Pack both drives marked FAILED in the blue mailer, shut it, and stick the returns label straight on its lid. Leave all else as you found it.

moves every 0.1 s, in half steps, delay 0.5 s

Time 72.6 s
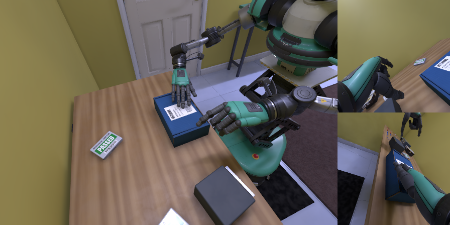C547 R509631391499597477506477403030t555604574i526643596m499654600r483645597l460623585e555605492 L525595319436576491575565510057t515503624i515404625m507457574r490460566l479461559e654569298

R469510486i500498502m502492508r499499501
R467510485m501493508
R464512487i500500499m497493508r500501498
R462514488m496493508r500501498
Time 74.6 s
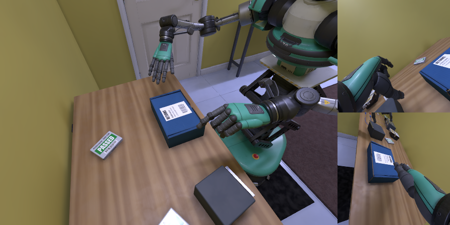C547 R490605414496600492473491404030t555604574i527644596m504654602r482643600l460623585e549590500 L525595319437577491576564510057t515503624i515404625m507457574r490460566l479461559e655569298

hold
Ri500501498
Ri500501498
hold
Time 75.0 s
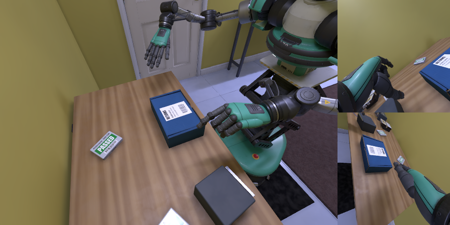C547 R487599427496600496461494408030t555604574i527644597m504654602r482643600l460623585e551586507 L525595319437577491576564510057t515503624i515404625m507457574r490460566l479461559e655569298

L502502501
L506500502
hold
hold
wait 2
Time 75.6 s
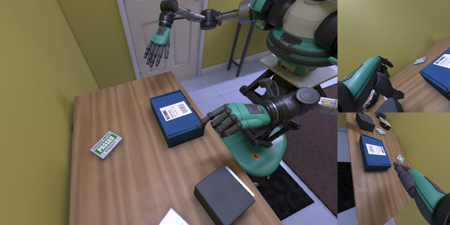C547 R487599428496600496461495408028t555604574i526641600m504654602r482643600l460623585e551586507 L525595319437577491576564510057t515503624i515404625m507457574r490460566l479461559e655569298

hold
hold
hold
hold
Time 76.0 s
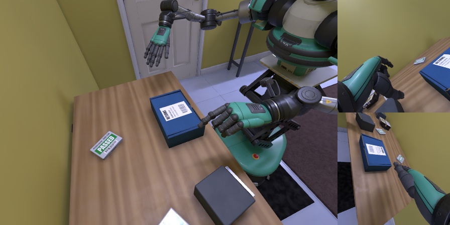C547 R487599428496600496461495408028t555604574i526641600m504654602r482643600l460623585e551586507 L526595319437577491576564510057t515503624i515404625m507457574r490460566l479461559e656569298

hold
hold
hold
hold
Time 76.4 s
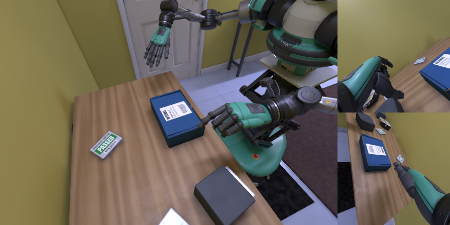C547 R487599428496600496461495408028t555604574i526641600m504654602r482643600l460623585e551586507 L526595319437577491576564510057t515503624i515404625m507457574r490460566l479461559e656569298

hold
hold
hold
hold
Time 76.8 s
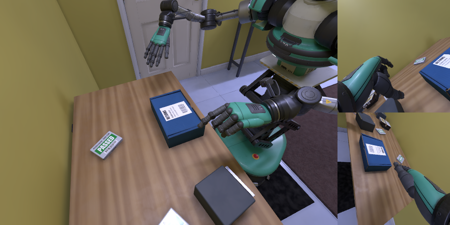C547 R487599428496600496461495408028t555604574i526641600m504654602r482643600l460623585e551586507 L526595319437577491576564510057t515503624i515404625m507457574r490460566l479461559e656569298

done
